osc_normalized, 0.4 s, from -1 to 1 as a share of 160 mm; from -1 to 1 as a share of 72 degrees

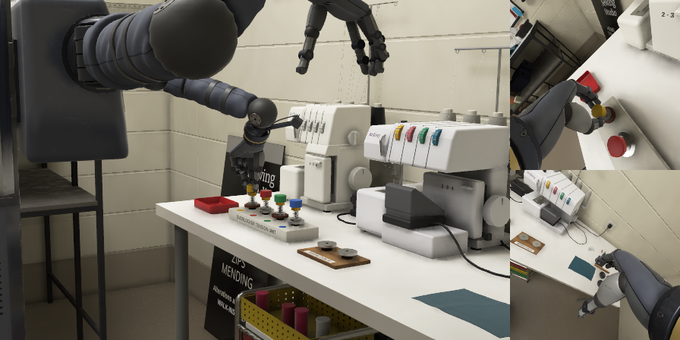R 381 -362 1138, 0 0 -100, 100 0 0, 96, tips 15 -12 123, 21 106 124, 4 106 125, -13 107 122, -28 104 102. L 554 318 834, 0 0 -100, -6 -100 0, 24, tips 16 -27 125, 23 -66 125, 6 -65 125, -10 -43 56, -22 -42 51. Base. Camera -169 -1252 1134, 42 90 -15, 91 -42 1

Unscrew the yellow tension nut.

[0.000, 0.000, 0.000, 0.000, 0.000, 0.000, -1.00, 0.000, 0.000, 0.000, 0.000, 0.000, 0.000, 0.000, 0.000, 0.000, 0.000, 0.000, 0.000, 0.000, 0.000, 0.000, 0.003, -0.001, 0.003, 0.001, 0.001, -0.236, 0.37, -0.009, 0.059, 0.009, 0.006, -0.038, 0.007, 0.000, -0.046, 0.006, 0.000, 0.000, 0.000, 0.000, 0.000, 0.000, 0.000, 0.000, 0.000]
